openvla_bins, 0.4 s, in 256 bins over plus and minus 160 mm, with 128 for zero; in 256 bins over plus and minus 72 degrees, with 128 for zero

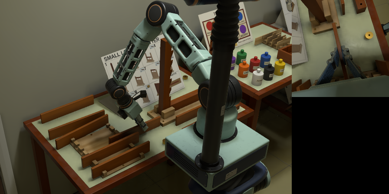R -15 127 1857, 37 57 73, 62 43 -65, 11. Base. Camera 1169, 1 -84 -55

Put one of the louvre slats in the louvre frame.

129 122 124 128 128 128 0 128 128 128
